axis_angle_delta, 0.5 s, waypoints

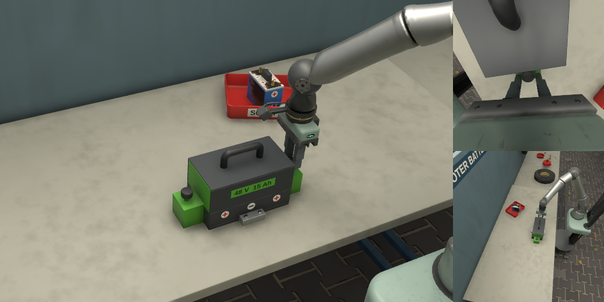R 473 174 924, 0 0 -100, 100 -6 0, 30. Camera -519 916 1918, 68 -39 -63, -45 -89 6

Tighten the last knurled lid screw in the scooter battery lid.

position: 0.5 0.2 -0.1; rotation: 0.00 -0.01 1.00 55.1
